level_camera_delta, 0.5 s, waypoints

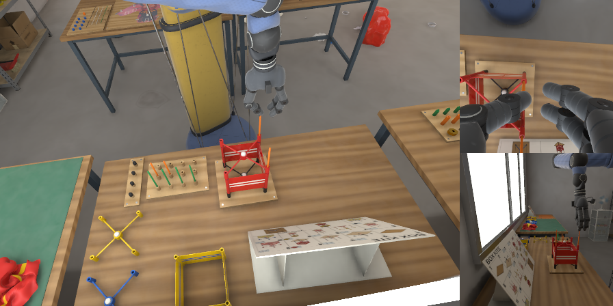R 80 560 587, 8 99 10, 99 -9 12, 13, tips 0 -18 177, 15 17 178, -15 17 178. Base. Camera 869, -5 80 60, 100 7 0

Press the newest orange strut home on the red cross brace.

R499485500499500499503t500498500i500500500m500500500 B500500500
